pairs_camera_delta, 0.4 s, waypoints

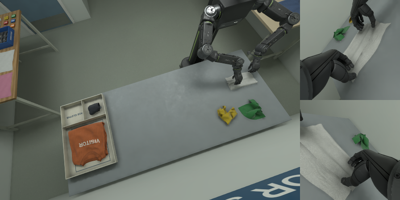R 783 -181 1238, 7 35 94, 43 84 -34, 44, tips 12 11 104, 18 67 105, 3 68 105, -10 68 102, -23 70 92. L 930 -282 1265, 7 35 93, 7 -93 35, 15, tips 12 -25 104, 18 -52 105, 3 -53 105, -11 -53 102, -23 -54 92. Base. Camera 1187, -7 -35 -93

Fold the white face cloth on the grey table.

R: position x=+2 y=+8 z=+21 rotation rx=+0.0 ry=+0.0 rz=+0.0 grip=+1 thumb thumb_x=+0 thumb_y=+0 thumb_z=+0 index index_x=+0 index_y=+0 index_z=+0 middle middle_x=+0 middle_y=+0 middle_z=+0 ring ring_x=+0 ring_y=+0 ring_z=+0 little little_x=+0 little_y=+0 little_z=+0 | L: position x=+0 y=+5 z=+28 rotation rx=+1.9 ry=+0.1 rz=-0.1 grip=+1 thumb thumb_x=+0 thumb_y=+0 thumb_z=+0 index index_x=+0 index_y=+0 index_z=+0 middle middle_x=+0 middle_y=+0 middle_z=+0 ring ring_x=+0 ring_y=+0 ring_z=+0 little little_x=+0 little_y=+0 little_z=+0
